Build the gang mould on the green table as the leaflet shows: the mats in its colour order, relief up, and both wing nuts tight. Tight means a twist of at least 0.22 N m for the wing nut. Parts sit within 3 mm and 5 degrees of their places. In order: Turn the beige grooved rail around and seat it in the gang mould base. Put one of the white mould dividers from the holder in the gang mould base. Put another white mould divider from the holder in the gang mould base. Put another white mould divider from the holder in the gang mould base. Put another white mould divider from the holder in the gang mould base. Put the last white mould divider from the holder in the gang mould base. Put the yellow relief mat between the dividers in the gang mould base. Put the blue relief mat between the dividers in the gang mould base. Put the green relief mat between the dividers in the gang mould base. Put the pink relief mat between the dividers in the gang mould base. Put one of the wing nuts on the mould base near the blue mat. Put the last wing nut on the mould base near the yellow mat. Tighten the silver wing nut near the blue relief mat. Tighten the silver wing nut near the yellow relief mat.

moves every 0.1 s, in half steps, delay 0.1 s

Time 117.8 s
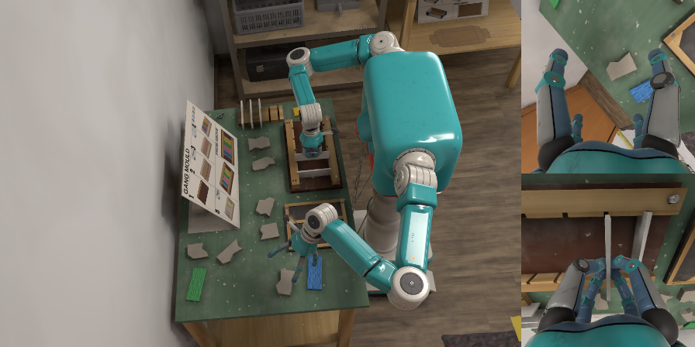C555 R508860517501600495431497428006t500491623i509500623m500510622r490500622e504816591 L488841402457589482496518598126t500573623i573500623m500427623r427500623e562801361

Ri470498477m501473479r527498479
Ri470498477m501473479r527498479
Ri470498477m501473479r527498479
Ri470498477m501473479r527498478
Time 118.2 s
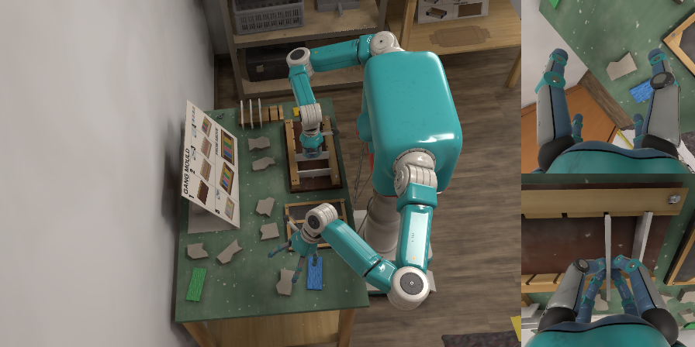C555 R508861517501600495431497428006t500491623i509500623m500510622r490500622e504816591 L488841402457589482496518598126t500573623i573500623m500427623r427500623e562801361

Ri470498477m501473479r527498478
R502498500502498498500i470498477m501473479r527498478
R504498500506498497500i470498477m501473479r527498478
Ri470498477m501473479r527498478
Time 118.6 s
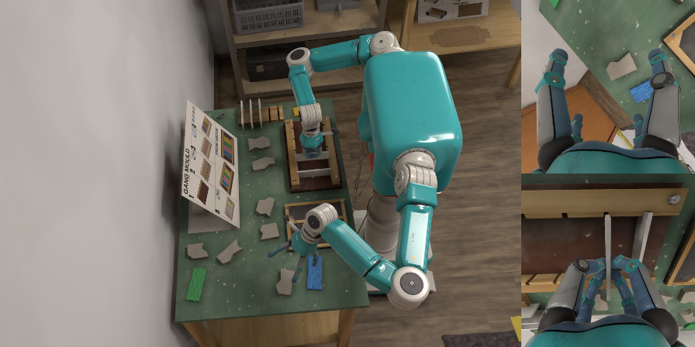C555 R508861517502600496432498427006t500491623i509500623m500510622r490500622e504815590 L488841402457589482496518598126t500573623i573500623m500427623r427500623e562801361

Ri470498477m501473479r527498478
Ri470498477m501473479r527498478
R500500502i470498477m501473479r527498478
Ri470498477m501473479r527498478
